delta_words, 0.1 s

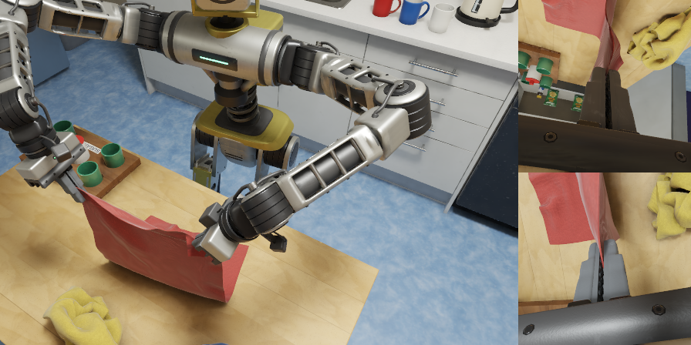R -360 623 528, 28 95 -12, -40 0 -92, 2. L -102 621 416, -56 79 25, -40 0 -92, 2. Base. Camera 1691, 1 72 69, 100 -1 0

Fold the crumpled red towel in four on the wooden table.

R left 6 down 18 near 15 tipaway 0 close 2 L left 6 down 18 near 15 tipaway 0 close 2 B500500500
